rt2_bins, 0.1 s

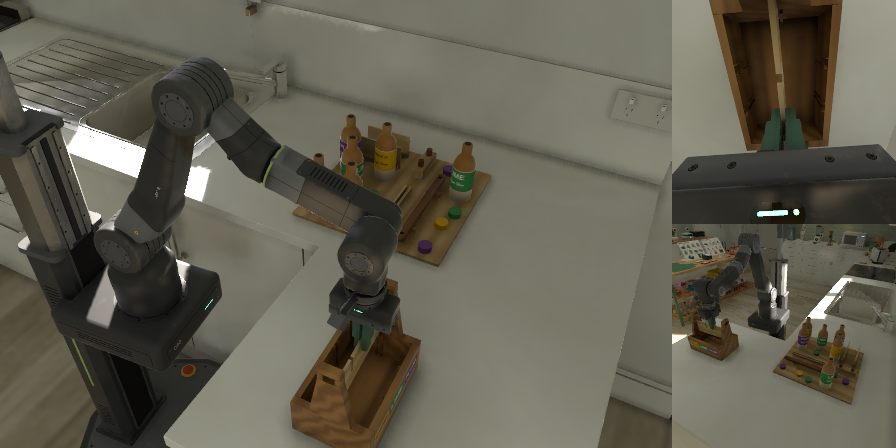R 602 -70 1049, 0 0 -100, -100 6 0, 4. Camera 827 -724 1924, -29 70 -65, 92 39 0

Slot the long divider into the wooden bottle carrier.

0 128 128 124 128 128 128 255
